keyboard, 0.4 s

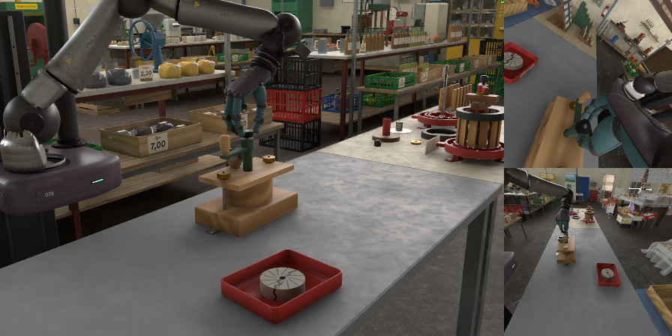R -14 239 1126, 0 100 0, -83 0 -56, 28, tips 16 24 124, 25 67 126, 7 67 125, -10 43 56, -22 42 51. Base. Camera 446, 0 28 96, 100 1 0

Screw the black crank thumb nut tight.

> d1 f1 q51 z11 thumb -1 0 0 index -1 3 0 middle 0 3 0 ring 0 -2 7 little 0 -1 4
